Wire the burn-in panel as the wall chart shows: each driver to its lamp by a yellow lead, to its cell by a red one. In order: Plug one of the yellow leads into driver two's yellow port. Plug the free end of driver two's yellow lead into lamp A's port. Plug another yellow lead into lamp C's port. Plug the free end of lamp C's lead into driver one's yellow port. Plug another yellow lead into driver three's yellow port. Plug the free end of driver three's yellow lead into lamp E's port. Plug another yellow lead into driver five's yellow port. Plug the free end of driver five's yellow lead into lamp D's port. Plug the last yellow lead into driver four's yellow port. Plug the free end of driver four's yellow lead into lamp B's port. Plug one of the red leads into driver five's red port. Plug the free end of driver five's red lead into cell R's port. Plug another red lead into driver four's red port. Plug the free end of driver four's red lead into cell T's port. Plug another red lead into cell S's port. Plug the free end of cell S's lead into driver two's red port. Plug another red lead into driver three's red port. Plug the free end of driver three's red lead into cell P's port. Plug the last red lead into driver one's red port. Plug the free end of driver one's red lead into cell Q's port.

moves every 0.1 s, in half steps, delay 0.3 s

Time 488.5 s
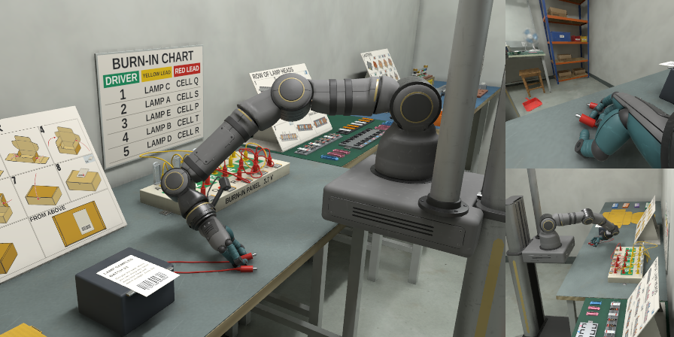C519 R499625471569572507510500401012t514522591i514556592m505536562e522549517

R502498502t500505500i500495500
R502496502
Ri500501500
Ri500502500
R500498500
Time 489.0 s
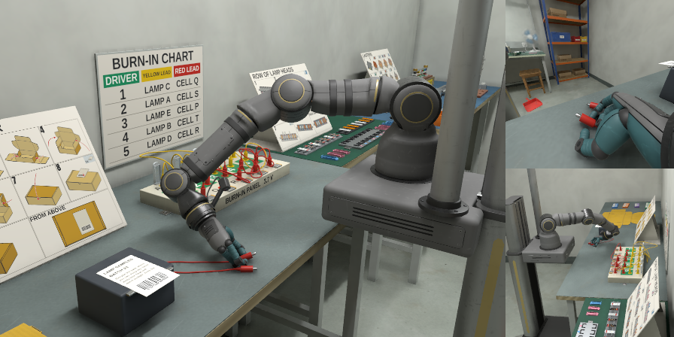C519 R499625471570571507510500401009t514524591i515554592m505536562e522550517

Rt500502500
Rt501503500
hold
Rt500503500
hold
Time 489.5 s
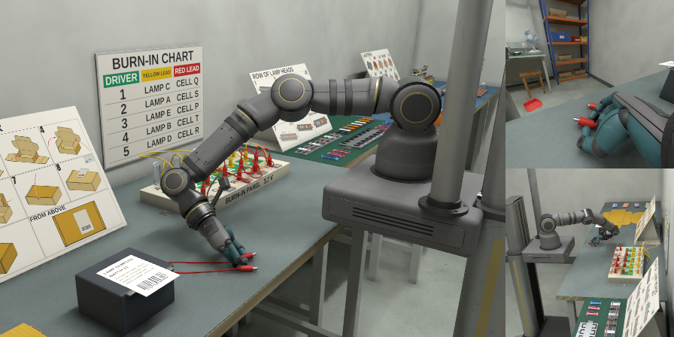C519 R499625471570571507510500401005t514528591i515555592m505536562e522550517

Rt500502500
Rt500500499i500497499
Rt501504496i501493497m500500498
R502498502t501509494i502489495m500500497
R502494502t501510494i502489495
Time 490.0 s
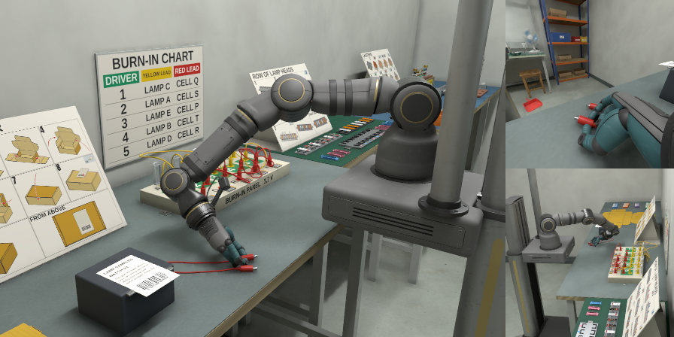C519 R499625470570571507510500401002t515531591i515555592m505536562e522550517

R500488502m500500497
R500478502m500500497
R500470502
R500462502m500500497
R502458502
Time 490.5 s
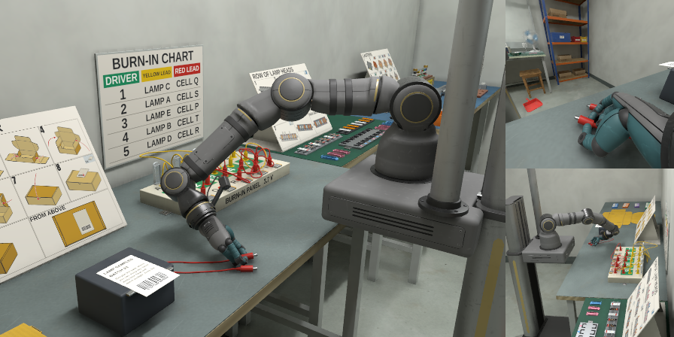C519 R500624470570571507510500401000t515532590i515552591m505536559e522549517

R500460502
R502466502m500500498
R500476502
R500482502
hold
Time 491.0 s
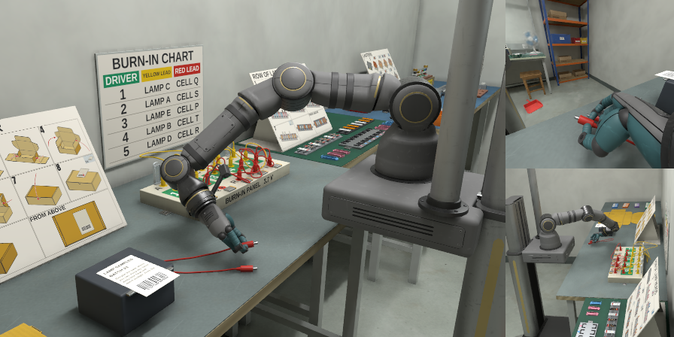C519 R499617471570571507510500401000t515532590i515552591m505536555e522543519

Rm500501499
hold
hold
R500486502500502506500t501510494i502489495
R500472506499506512500t501511493i502488494
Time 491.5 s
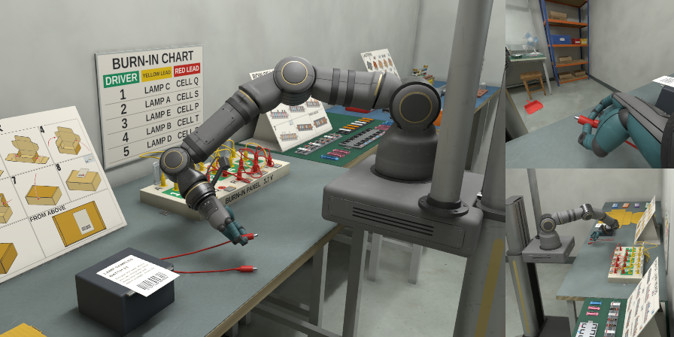C519 R499614471570571507510500401000t515532590i515552591m505537553e523541519

R497442514499512522500
R491420526497518530500
R484402541500520538500
R479398555500522540500
R471404567502522542500
R468420574502524542500
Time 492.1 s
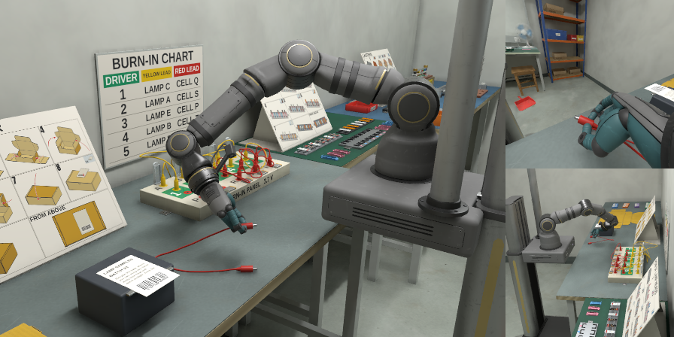C519 R498606472562578503504500400000t515532590i515552591m505537553e526530525

R466446576504524542500
R464470578504524540500
R464486578506522540500
R464494578508522540500
R464498576512522541500
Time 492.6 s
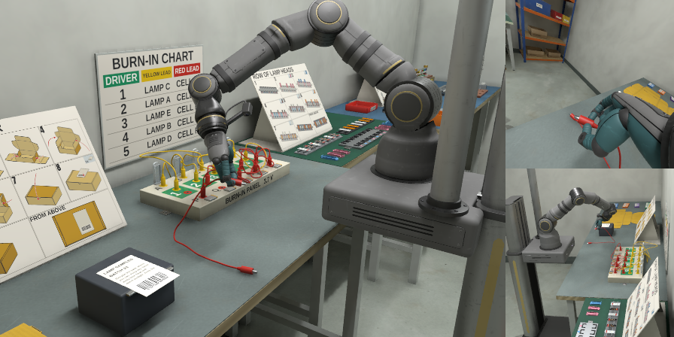C519 R491588485534594496487500401000t515532590i515552591m505537553e542508534

R464498576512524541500
R464498576514524541500
R464498576514524539500
R464500574516524539500
R464500574518524539500
